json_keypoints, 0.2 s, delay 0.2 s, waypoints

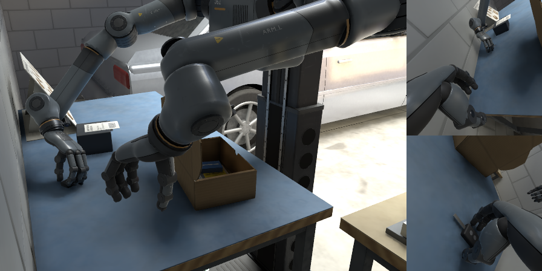R 607 -88 818, 24 23 -94, -58 81 5, 50, tips 16 12 123, 27 80 125, 6 78 125, -15 78 121. L 539 375 990, 4 -8 -100, -46 88 -9, 51, tips 17 -13 123, 27 -81 125, 6 -81 124, -16 -81 121. Base. Camera 703 873 1306, -45 -81 -38, -87 49 -1
{"right": {"points": [577.8, -116.4, 931.0, 626.8, -116.7, 816.0, 586.4, -59.9, 819.9], "thumb": [16.0, 12.4, 123.3], "index": [26.5, 79.7, 124.8], "middle": [5.6, 77.6, 124.5], "ring": [-15.3, 77.5, 121.2]}, "left": {"points": [534.1, 384.6, 1110.0, 522.4, 406.3, 987.2, 555.3, 343.3, 993.7], "thumb": [16.7, -13.0, 123.3], "index": [26.7, -81.1, 124.6], "middle": [5.6, -80.6, 124.3], "ring": [-15.6, -80.8, 120.9]}, "base": [0.0, 0.0, 0.000]}

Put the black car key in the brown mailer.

{"right": {"points": [577.5, -115.9, 927.9, 619.5, -107.1, 813.4, 591.8, -68.6, 816.1], "thumb": [16.9, 18.0, 123.3], "index": [26.5, 73.9, 124.8], "middle": [5.6, 69.3, 124.5], "ring": [-15.0, 69.2, 121.2]}, "left": {"points": [535.0, 384.8, 1109.6, 523.1, 406.6, 986.8, 556.1, 343.4, 993.3], "thumb": [16.8, -12.9, 123.3], "index": [26.3, -81.3, 124.6], "middle": [5.6, -80.7, 124.3], "ring": [-15.4, -80.8, 120.9]}, "base": [-0.2, 0.0, 0.000]}
